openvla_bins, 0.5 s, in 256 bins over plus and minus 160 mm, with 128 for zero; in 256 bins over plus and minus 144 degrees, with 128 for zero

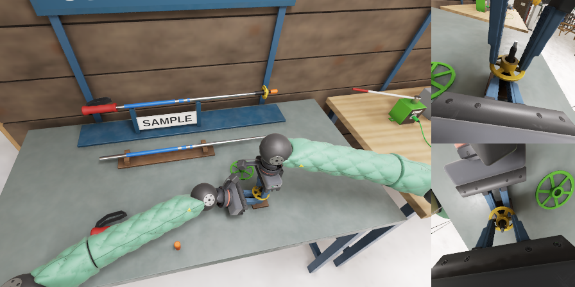R 157 156 819, -4 67 74, -21 -73 65, 36. L 152 192 855, 90 10 42, 22 73 -65, 17. Base. Camera 783, 3 -67 -74

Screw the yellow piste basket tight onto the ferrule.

128 128 127 130 93 90 84 128 128 128 128 128 128 0 128 128 128
